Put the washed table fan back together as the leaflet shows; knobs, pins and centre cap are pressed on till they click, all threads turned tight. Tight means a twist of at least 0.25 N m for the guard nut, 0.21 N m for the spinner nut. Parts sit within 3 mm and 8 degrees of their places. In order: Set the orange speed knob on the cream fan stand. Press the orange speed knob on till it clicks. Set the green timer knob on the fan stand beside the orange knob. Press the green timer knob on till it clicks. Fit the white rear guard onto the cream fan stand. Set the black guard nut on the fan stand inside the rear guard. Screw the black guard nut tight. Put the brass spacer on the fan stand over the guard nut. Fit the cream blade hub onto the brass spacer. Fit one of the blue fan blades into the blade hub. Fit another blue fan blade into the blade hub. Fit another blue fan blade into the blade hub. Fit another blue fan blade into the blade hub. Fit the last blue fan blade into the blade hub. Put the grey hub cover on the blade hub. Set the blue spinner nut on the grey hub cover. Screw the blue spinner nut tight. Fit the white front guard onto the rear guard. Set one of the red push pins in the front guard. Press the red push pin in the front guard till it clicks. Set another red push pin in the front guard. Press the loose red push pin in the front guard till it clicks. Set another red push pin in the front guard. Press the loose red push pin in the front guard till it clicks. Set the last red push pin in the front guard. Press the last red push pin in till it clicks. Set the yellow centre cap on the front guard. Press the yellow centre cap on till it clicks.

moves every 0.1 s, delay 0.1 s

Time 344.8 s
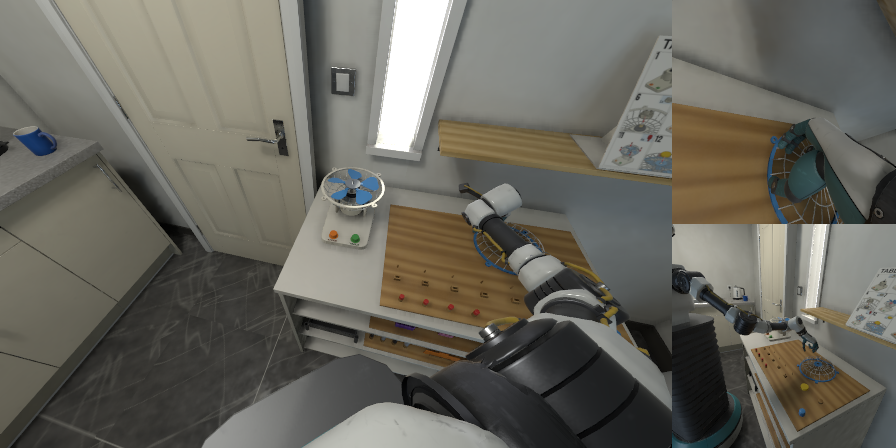C548 R631659390500600500569500573042t515518624i523575625m506576625r490540566l478539560e601597292 E474547

hold
hold
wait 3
R498499499
hold
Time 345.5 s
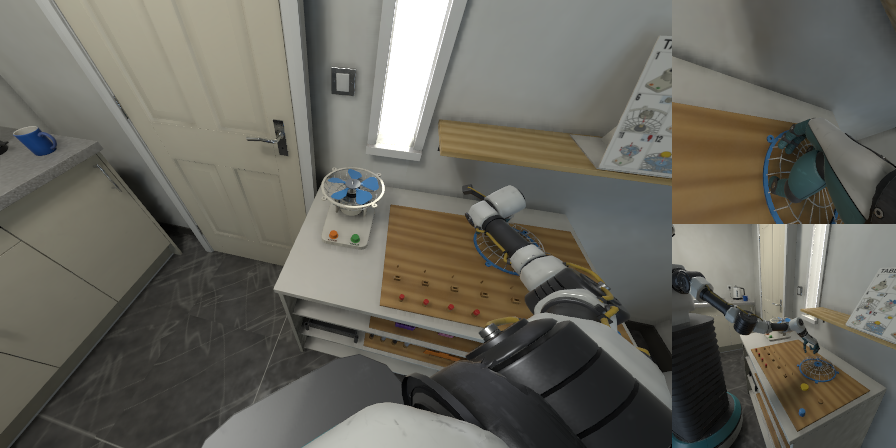C548 R632659390500600500569500572042t515518624i523575625m506576625r490540566l478539560e602597292 E474547

hold
R499498499
hold
hold
B500500497
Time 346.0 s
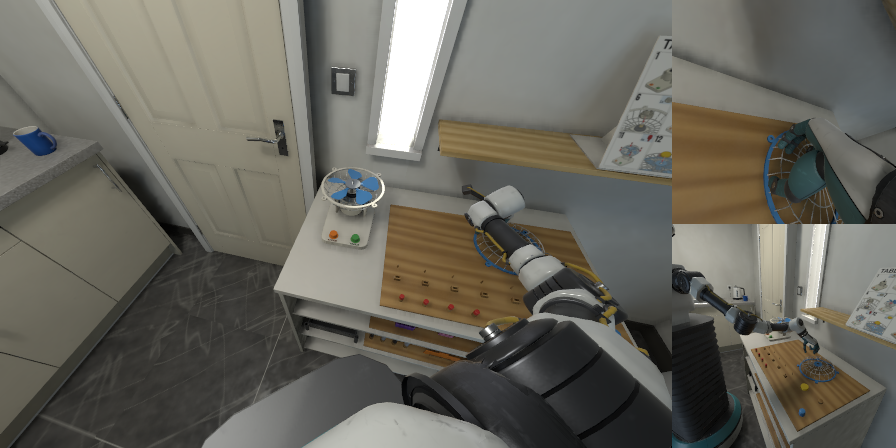C548 R632660390500600500569500572042t515518624i523575625m506576625r490540566l478539560e601597292 E474547

B500500487
B500500472
B500500456
B500500443
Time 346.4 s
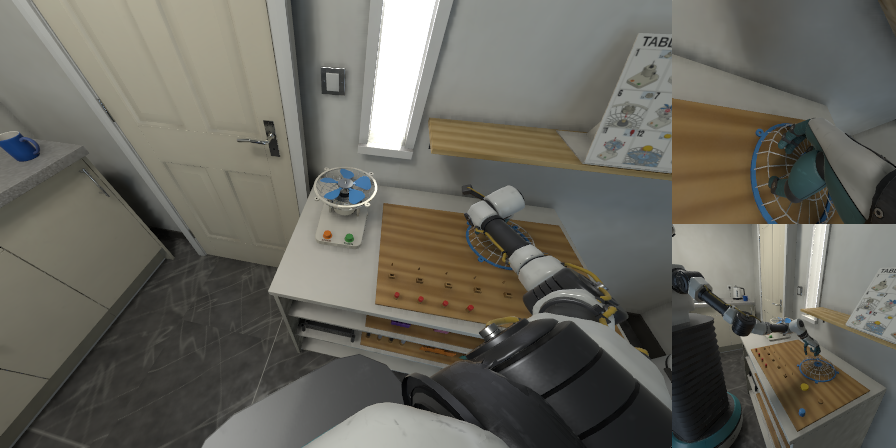C549 R632660390500600500569500572042t515518624i523575625m506576625r490540566l478539560e600597293 E474547

B500500433
B500500427
B500500423
B500500423
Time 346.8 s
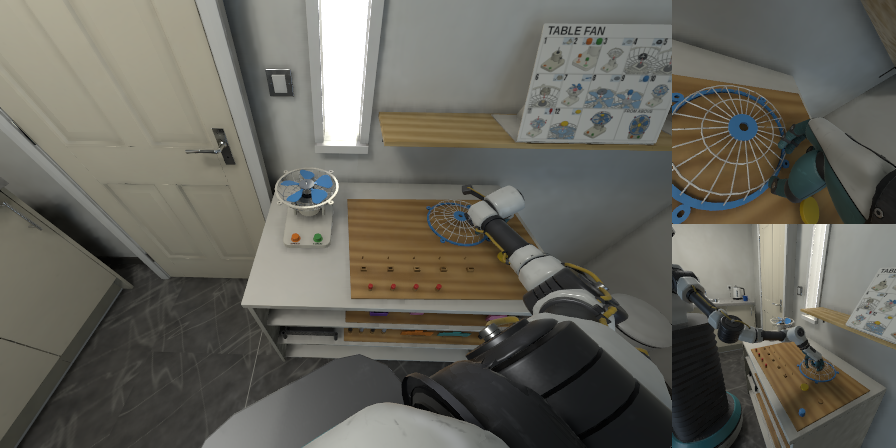C548 R632660390500600500569500572042t515518624i523575625m506576625r490540566l478539560e601597292 E474547

B500500425
B500500432
B500500443
B500500455
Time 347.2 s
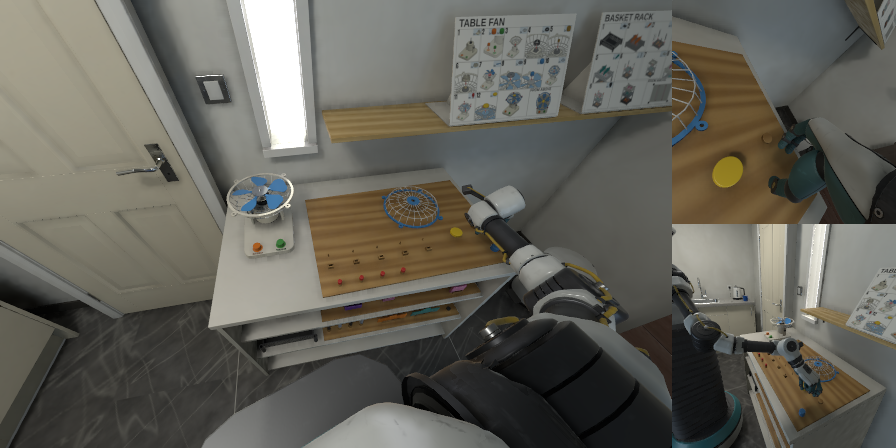C548 R632660390500600500569500572042t515518624i523575625m506576625r490540566l478539560e601597292 E474547

B500500469
B500500483
hold
hold
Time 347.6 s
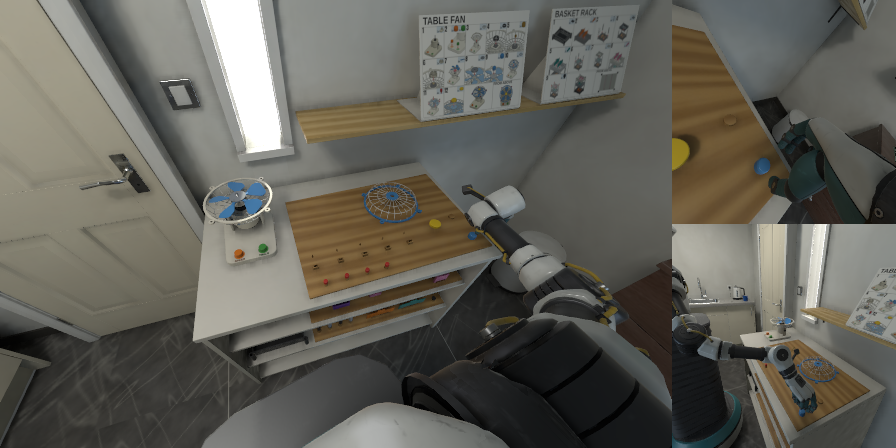C548 R632660390500600500569500572042t515518624i523575625m506576625r490540566l478539560e601597292 E474547

hold
hold
hold
R497507500
R496516502
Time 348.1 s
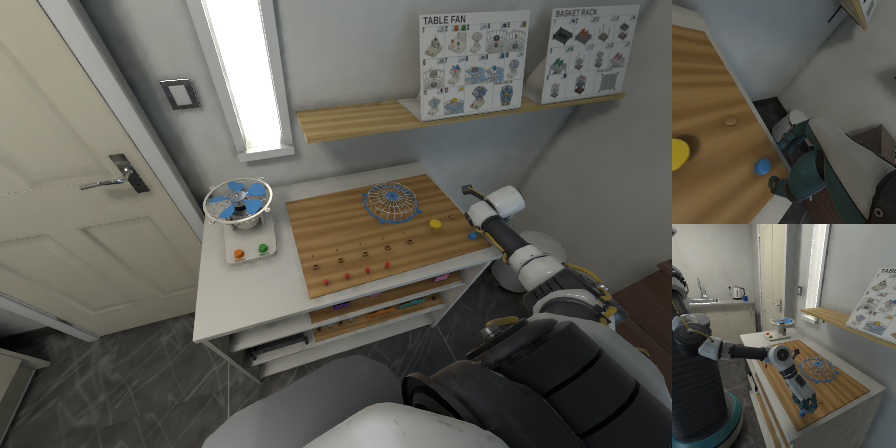C548 R632660390500600500569500572042t515518624i523575625m506576625r490540566l478539560e601597292 E474547

R494523502500499500500
R495521502
R497519500
R499516499
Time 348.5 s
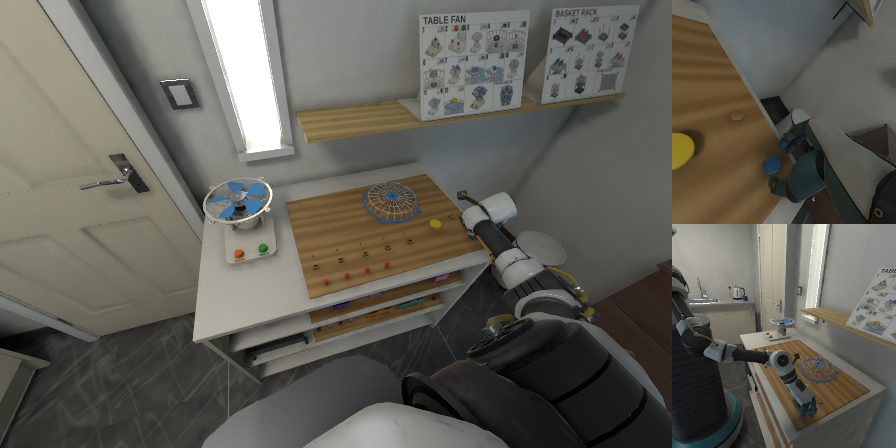C549 R631668391500600500568500573042t515518624i523575625m506576625r490540566l478539560e594604295 E474547

R499509498
R499503498
hold
Rt500505500i500496500m500495500
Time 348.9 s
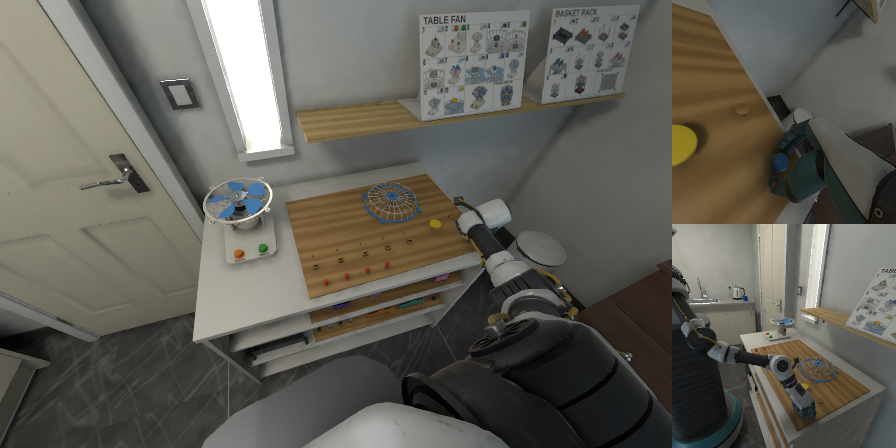C549 R630672391500600500568500573042t515518624i523575625m506576625r490540566l478539560e592605296 E474547

hold
Rt500505500i500496500m500495500
Rt500504500i500496500m500495500
Rt500504500i500496500m500495500
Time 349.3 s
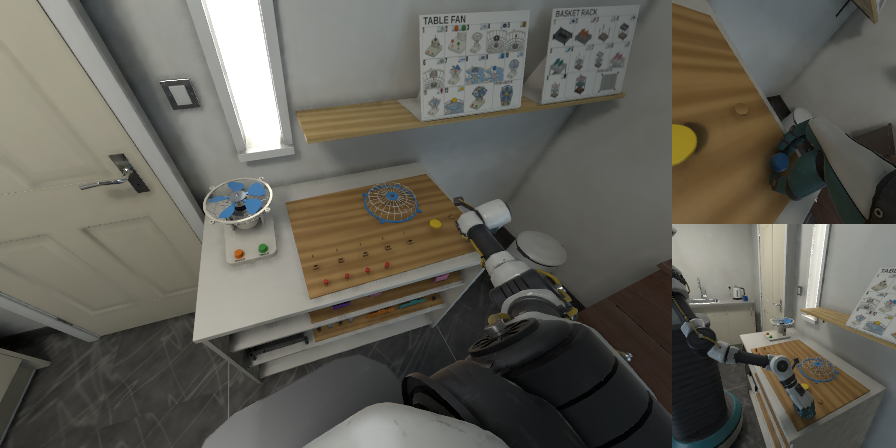C548 R630672391500600500568500573033t515523624i523571625m506570625r490540566l478539560e592605296 E474547

Rt500504500i500496500m500495500
Rt500504500i500496500m500495500
Rt500504500i500496500m500495500
Rt500499500i500496500m500499500
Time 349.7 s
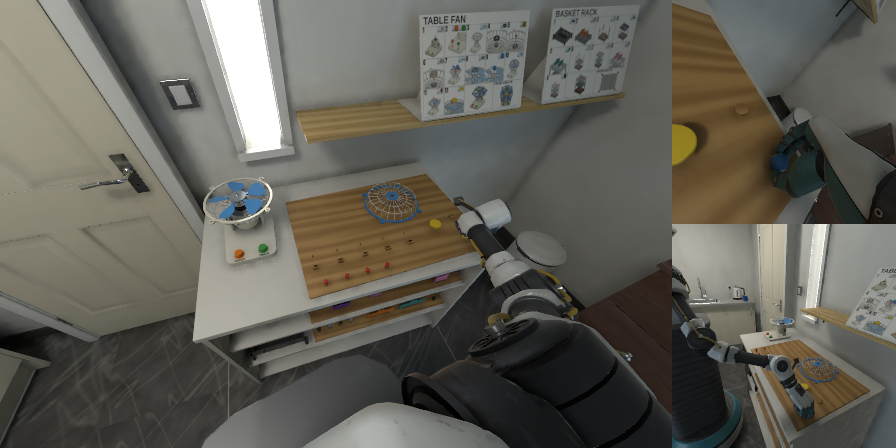C548 R630672391500600500568500573024t515527624i523567625m506565625r490540566l478539560e592605296 E474547

Rt500499500i500495500m500501500
Ri500495500
Rt500508499i500499500m500496499r500500499l501500499
Rt501512497i500499499m500494498r500500497l501500497
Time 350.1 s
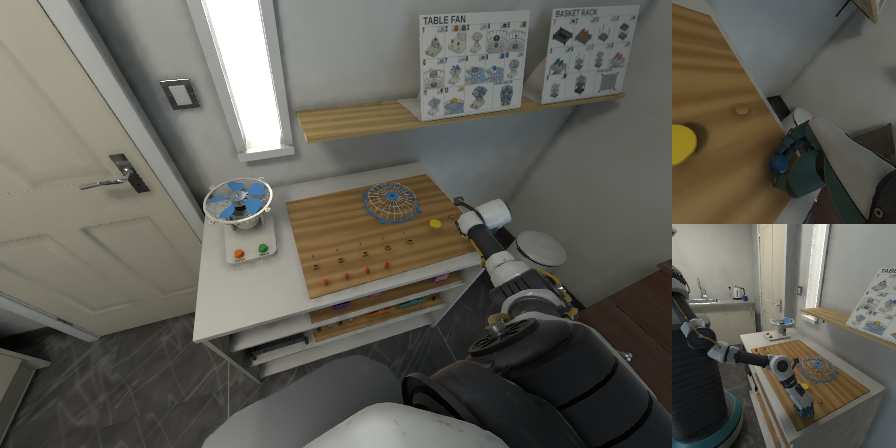C548 R631672391500600500568500573024t515525625i524563626m507565626r490540566l478539560e592605296 E474547

Rt501510498m500495499
Rt501509498i499497499r500500497l500500497
Rt500509498i499496499m499494498r500500497l500500498
Rt500510497i499495498r500500497l500500498
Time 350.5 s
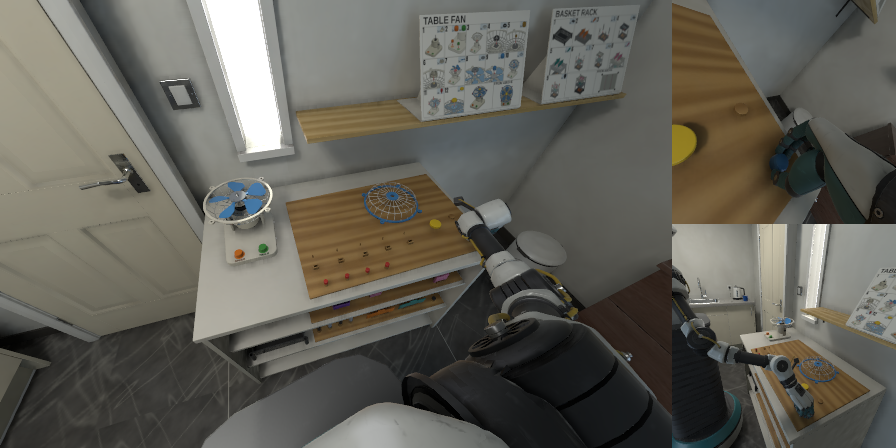C548 R631672391500600500568500573021t515528624i524564625m507564626r490540563l479539557e592605296 E474547

Rr500500497l501501498
Rt501511497r500500497l501501498
Rl500501498
Rr500501498l500500498
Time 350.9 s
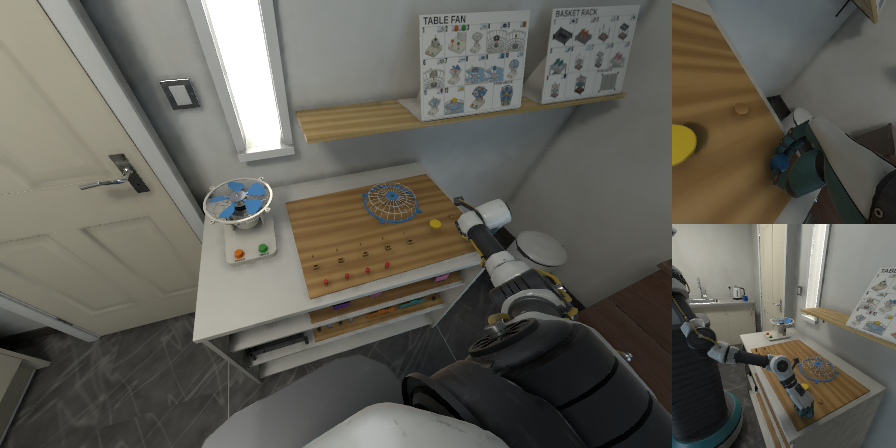C548 R631672391500600500568500573020t515528624i524563625m506563626r490540559l479540554e592605296 E474547

hold
R500497498r500501498l500501498
hold
hold
Rm500494497r499502499
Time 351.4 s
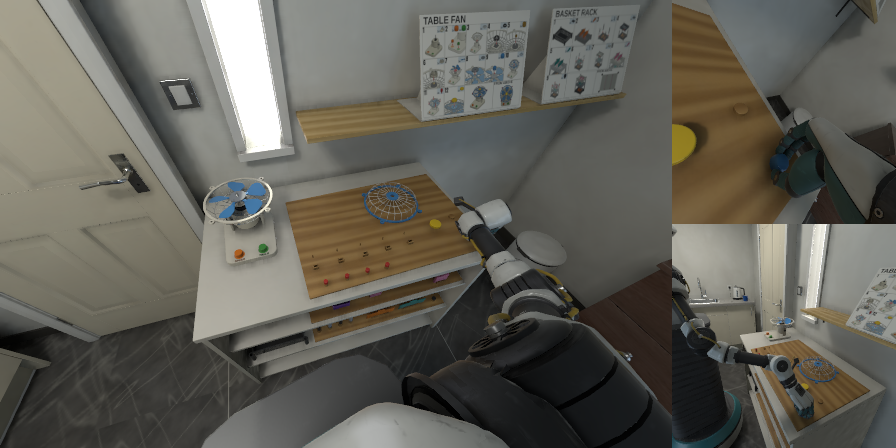C548 R631672391500600500568500573020t515528624i524563625m506563626r491541557l478541551e592605296 E474547

hold
hold
R499489499t500511498
R499478499
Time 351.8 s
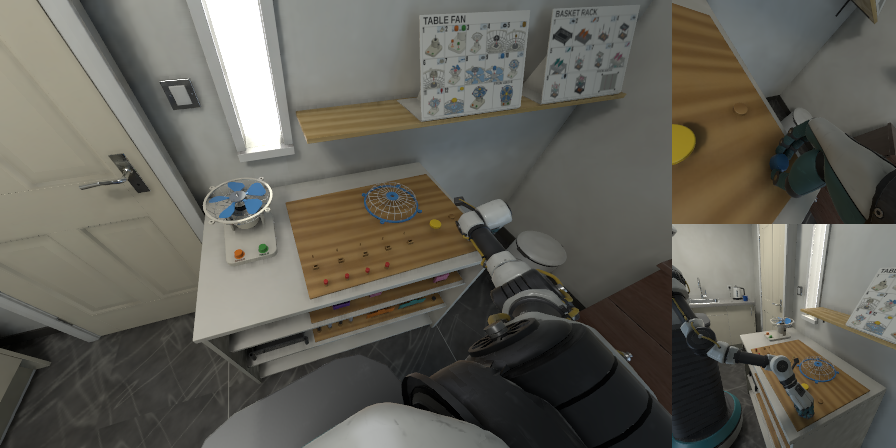C548 R631672391500600500568500573020t516528624i524563625m506563625r490543556l478542551e592605296 E474547

R499465499m500494498
R495458498500499500500t500512497i499495499
R480458499500491500500m500493498
R463464500500482500500
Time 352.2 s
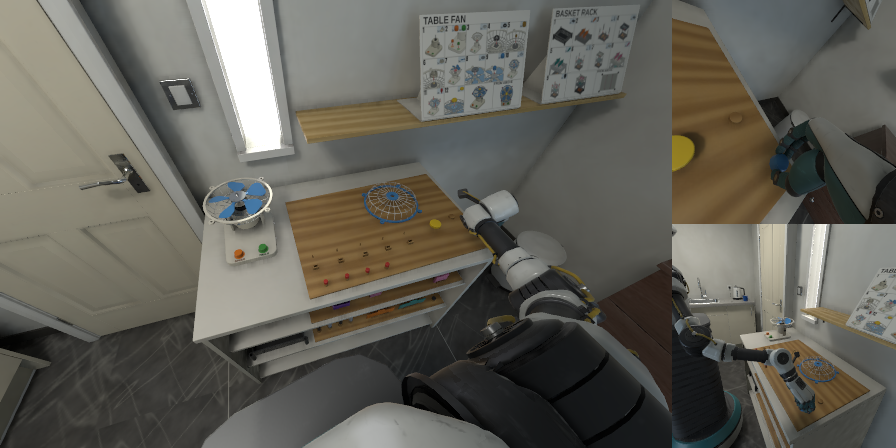C548 R630660391500600500568500573020t515528625i524563625m506563625r490543556l478542551e602597291 E474547

R447473501500473500500t501514496i499494498m500492497
R439479501500469500500
R436482501499468500500
R435482501499468500500
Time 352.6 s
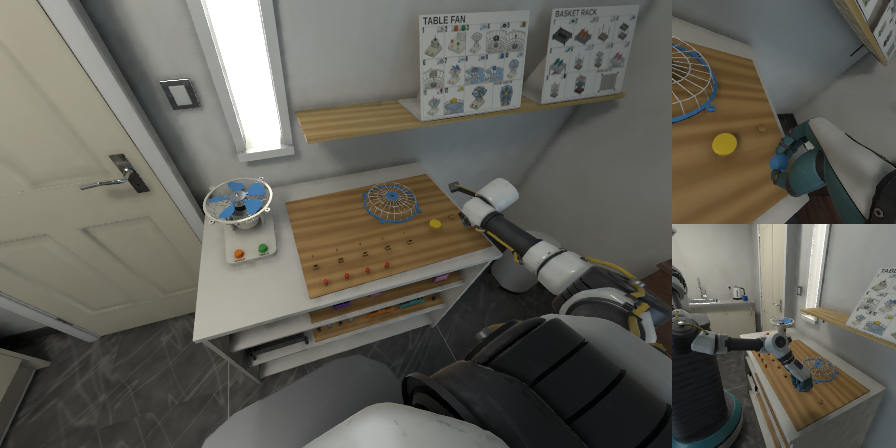C548 R611650391501600500540499592020t515529624i523563625m506563625r490543556l478542551e609588288 E474547

R435482502500468501500
R436482501500468501500
R437482501500468501500
R439481501500468500500
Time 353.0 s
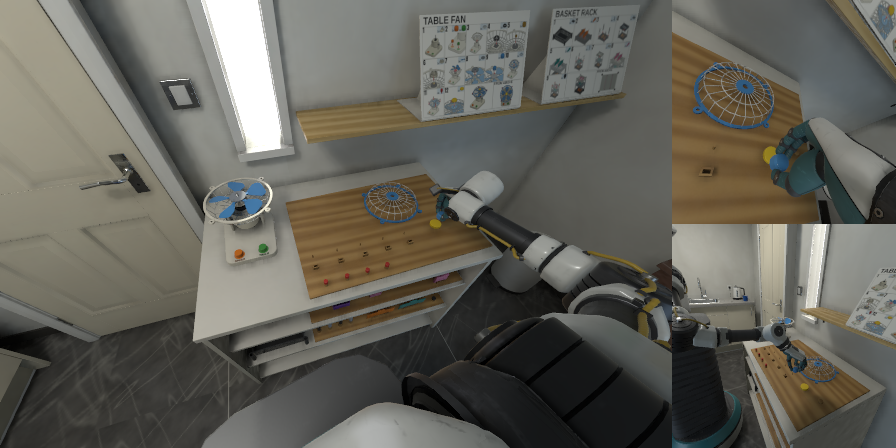C548 R588644392500600500500500600020t515529624i523563625m506563625r490543556l478542551e608589289 E474547

R446481501500470501500
R456482500500471500500
R467484498500471500500
R474485498500470500500
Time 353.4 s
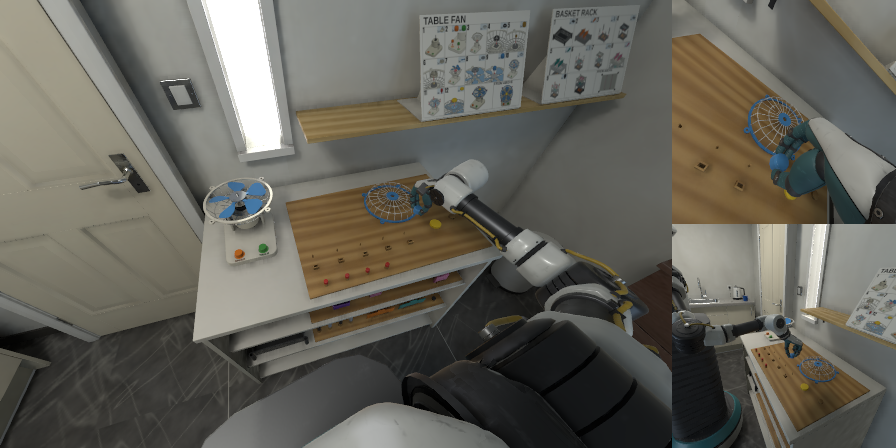C548 R570639392500600500467500594020t515529624i523563625m506563625r490543556l478542551e604593293 E474547

R478485497500469501500
R479484497500468500500
R480483497500468500500
R480483497500468500500
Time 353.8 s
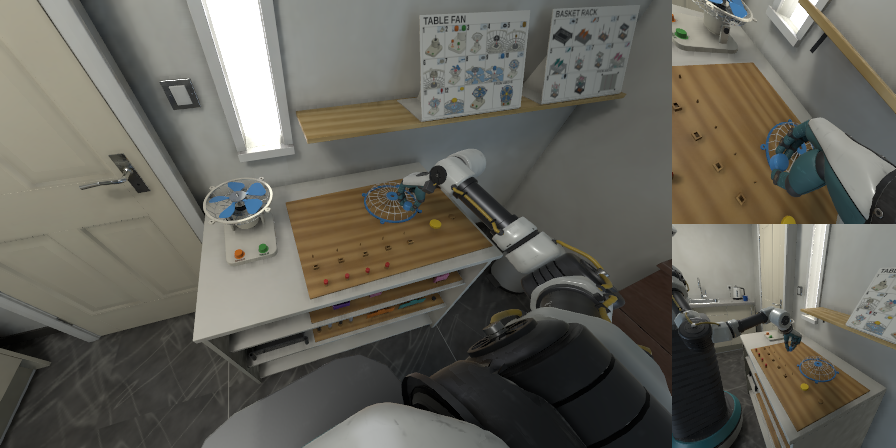C548 R561633391500600500429500571020t515529624i523563625m506563625r490543556l478542551e598594300 E474547

R479482497500468500500
R479482496500468500500
R480482497500468500500
R482484497500471500500
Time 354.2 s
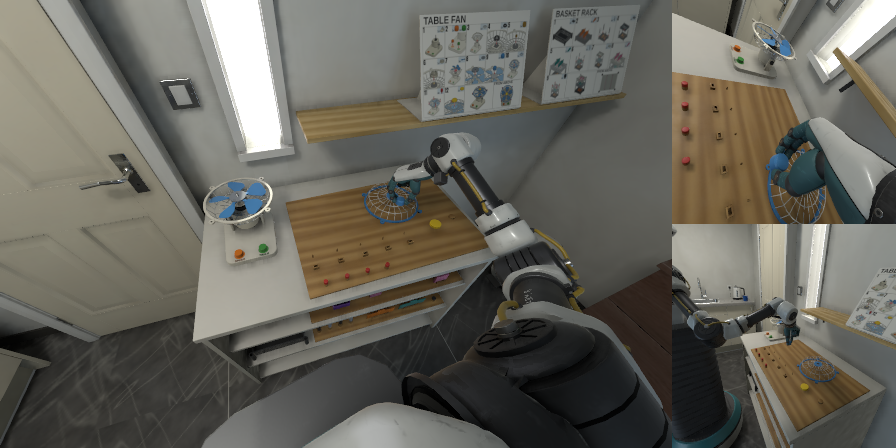C549 R553627390500600500407500536020t515529624i523563625m506563625r490543556l478542551e588596308 E474547

R487488497500480500500
hold
hold
R500498498500500500500
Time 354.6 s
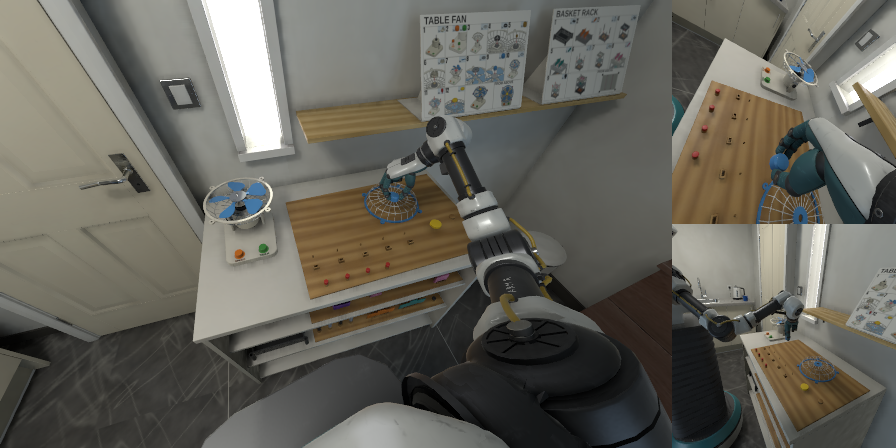C549 R549624389500600500401500514020t515529624i523563625m506563625r490543556l478542551e582596313 E474547

hold
B501502503
B504506513
B509513528
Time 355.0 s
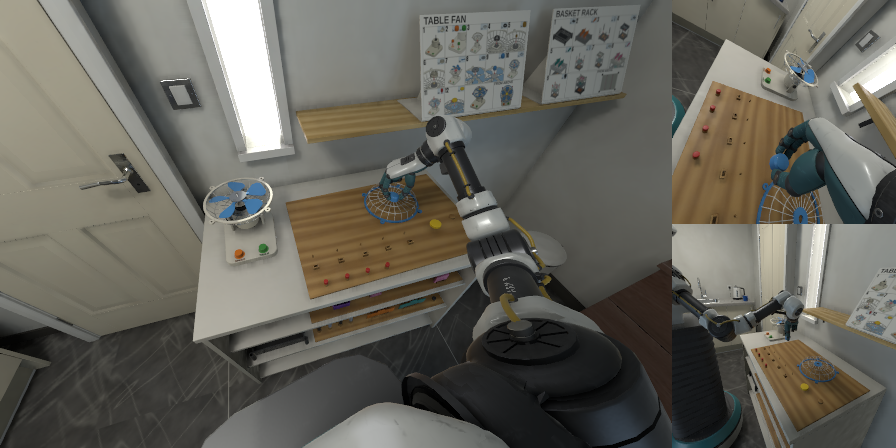C549 R549624390500600500401500514020t515529624i523563625m506563625r490543556l478542551e581596313 E474547

B514520544
B519526557
B522531567
R498499501 B523535574
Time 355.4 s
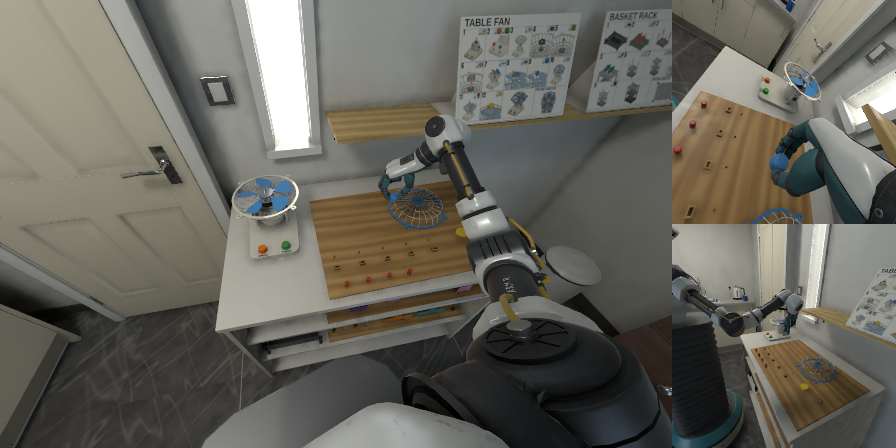C548 R548624389499600500401499514020t515529624i523563625m506563625r490543556l478542551e576596316 E474547

B523537576
B523536576
B523535574
B521531567
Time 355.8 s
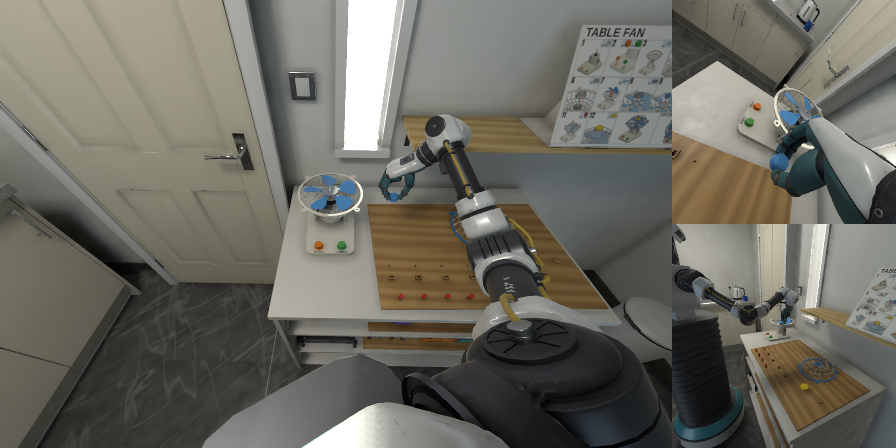C549 R549624389500600500401500514020t515529624i523563625m506563625r490543556l478542551e578596315 E474547

B518526557
B514520545
B509514531
B505507515
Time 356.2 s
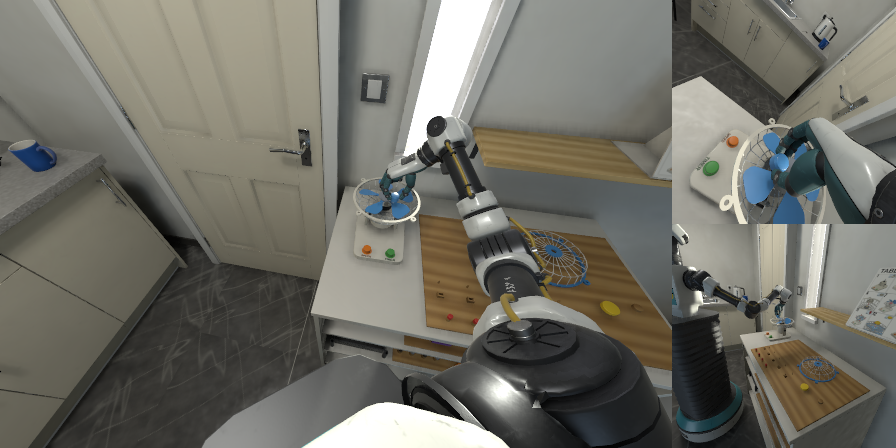C549 R550624389500600500401500514020t515529624i523563625m506563625r490543556l478542551e583596312 E474547

hold
hold
hold
hold
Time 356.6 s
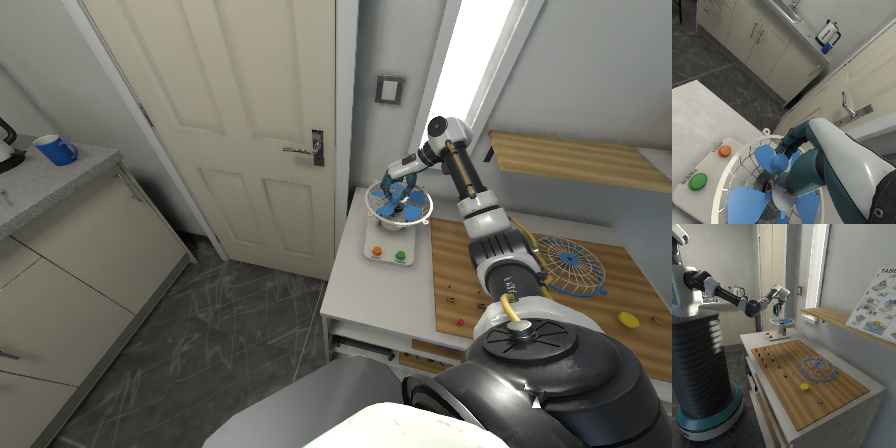C549 R550624390500600500401500514020t515529624i523563625m506563625r490543556l478542551e582596313 E474547

hold
hold
Rt500514496i499495499m500491496
hold
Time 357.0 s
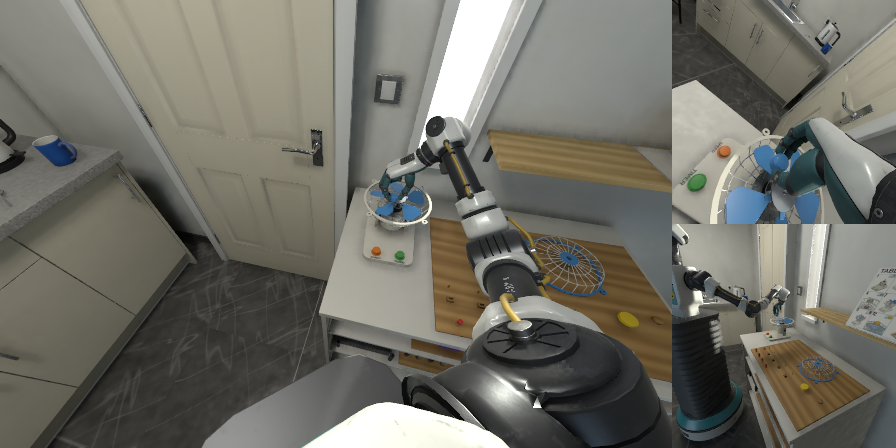C549 R549624390500600500401500514020t515529624i523563625m506563625r490543556l478542551e581596313 E474547

hold
hold
hold
R507498510
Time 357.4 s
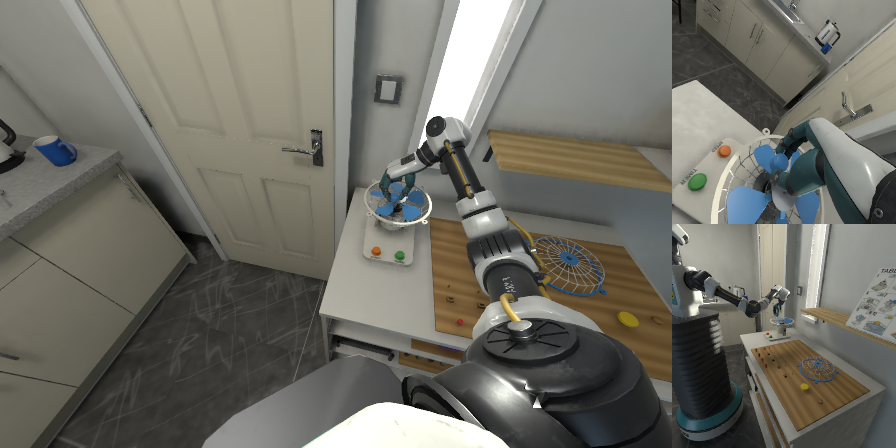C549 R549624390500600500401500514020t515529624i523563625m507563625r490543556l478542551e581596313 E474547

R515498521500501500500
R519498528
R516499525
R509498515
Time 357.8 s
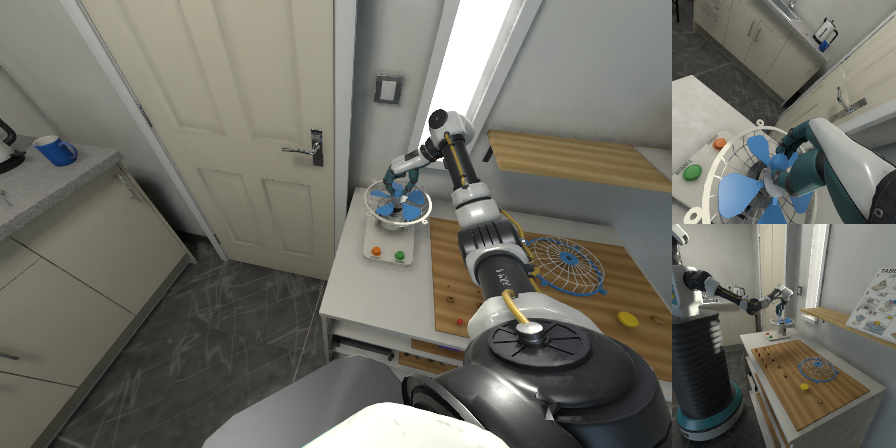C549 R554624396499600500401499515020t515529624i523563625m507563625r490543556l478542551e576592319 E474547

R503498505501500499500
hold
hold
hold
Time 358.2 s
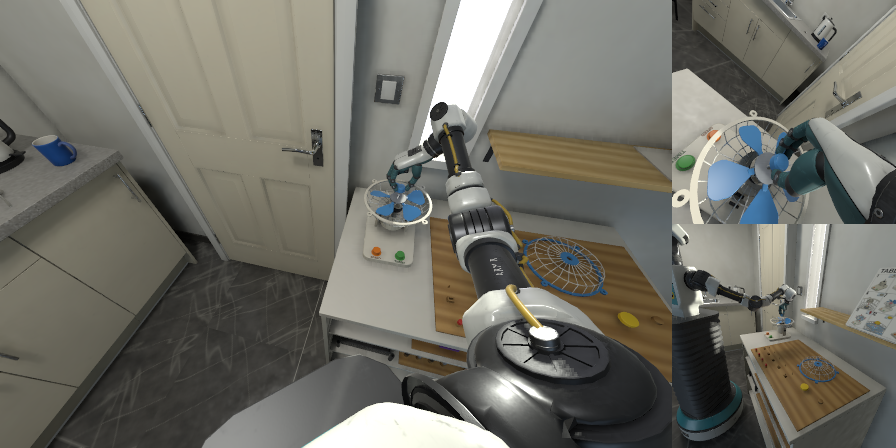C549 R556624400500600500401500515020t515529624i523563625m507563625r490543556l478542551e572589322 E474547

hold
R499505499
R499511500
R499514500
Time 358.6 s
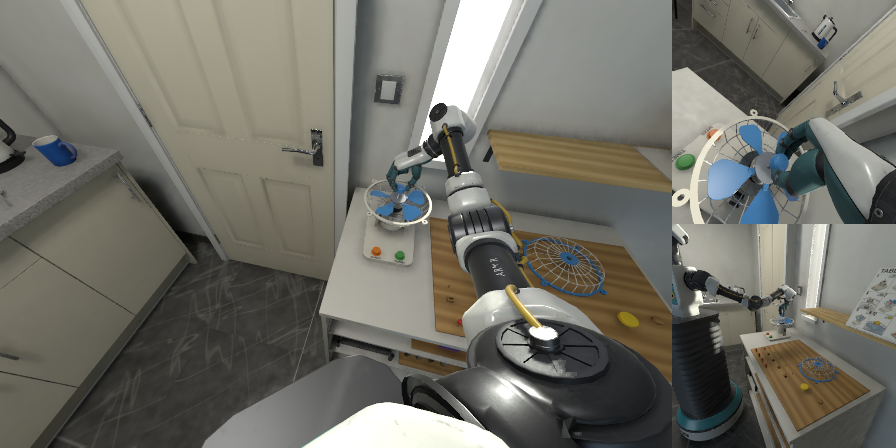C549 R556626401500600500401500515020t515529624i523563625m507563625r490543556l478542551e571589322 E474547

R499510499
R499507498
R500505498
R499503498
